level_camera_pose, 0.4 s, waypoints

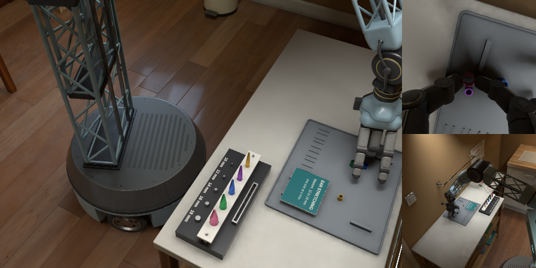R 448 845 710, 9 100 -2, -29 0 -96, 16, tips 0 -21 176, 30 111 168, 0 18 178, -30 109 169. Base. Camera 881, 0 75 66, 100 0 0
R612711427509600498471500404016t500500500i500500500m500500500r500500500 B500500500

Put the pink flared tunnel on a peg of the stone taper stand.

R612707427509600497471500404001t500501500i500501498m500498499r500504498
